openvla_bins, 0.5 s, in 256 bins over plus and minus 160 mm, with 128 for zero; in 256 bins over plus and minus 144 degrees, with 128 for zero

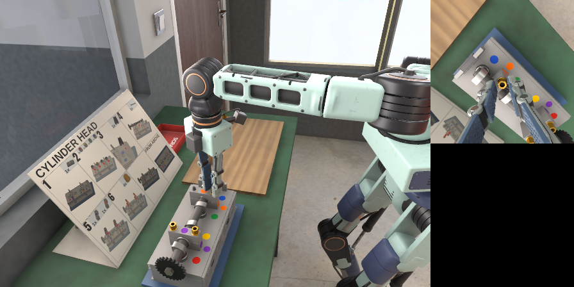R -8 102 824, 5 83 56, 67 39 -63, 22. Base. Camera 688, -6 -83 -56

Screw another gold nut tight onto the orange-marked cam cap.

128 128 128 129 138 135 0 128 128 128
